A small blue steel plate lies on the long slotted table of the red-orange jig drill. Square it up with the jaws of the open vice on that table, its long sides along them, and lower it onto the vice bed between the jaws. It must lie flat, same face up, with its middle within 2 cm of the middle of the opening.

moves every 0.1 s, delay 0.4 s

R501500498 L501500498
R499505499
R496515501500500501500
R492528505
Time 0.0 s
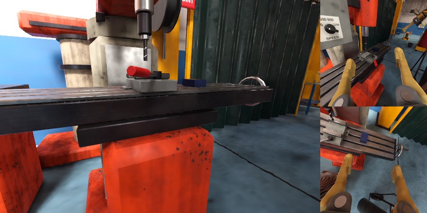C514 R576434346483574565593489536100e625452279 L449440282552507585582468453100e377458176

R488539510499499502500 L502499499
R485547514499499502500
R482551517499499503500
R480552521499499503500
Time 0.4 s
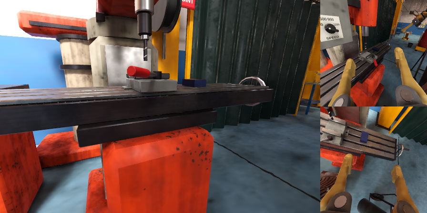C514 R575438347483574565593489536100e626455279 L449440282552507585582468453100e377458176

R478551525499498503500
R477548529
R476546533499499502500
R475542536499499502500
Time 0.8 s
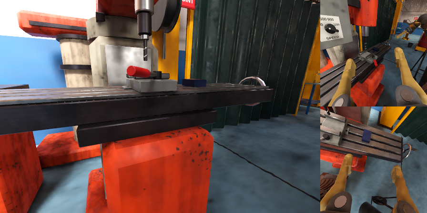C514 R569456354480574564593492537100e628463280 L449440282552507585582468453100e377458176

R475539539500499503500
R474536542
R474534544500499502500
R473532545500499502500
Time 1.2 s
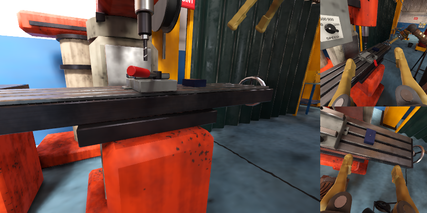C514 R561472364478575563592495538100e627465283 L449440282552507585582468453100e377458176

R473531545
R475529543500500502500
R477526540
R481521533
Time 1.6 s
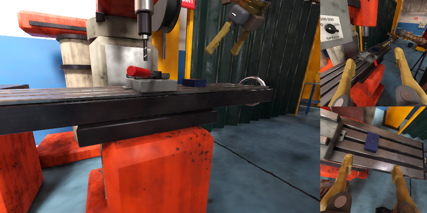C514 R550487382475575561592498540100e618461292 L449440282552507585582468453100e377458176

R485516525501499501500
R490509515
hold
R499500501
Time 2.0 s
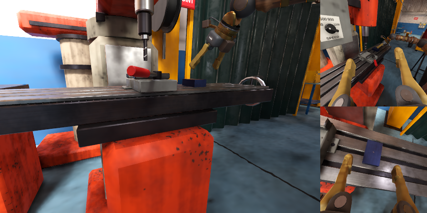C514 R542496395474575561592500540100e609459299 L449440282552507585582468453100e377458176

Re485506510
R501499498
hold
hold
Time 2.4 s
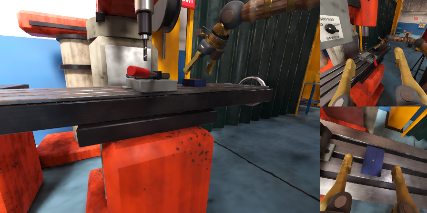C514 R539500401473575561591500541100e603459304 L449440282552507585582468453100e377458176

hold
hold
R501499497
R502498496
hold
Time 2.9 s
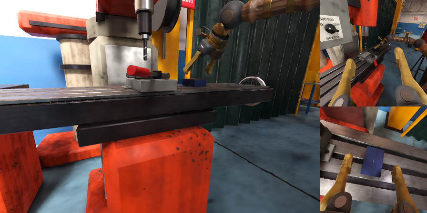C514 R539500401473574561591500541100e603460304 L449440282552507585582468453100e377458176

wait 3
R499506502
R498513507
R497519510
R497519510
R497515506
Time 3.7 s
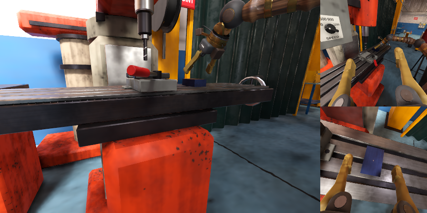C514 R539499401473574561591500541100e603460304 L449440282552507585582468453100e377458176

R498510503
R500504501
hold
hold
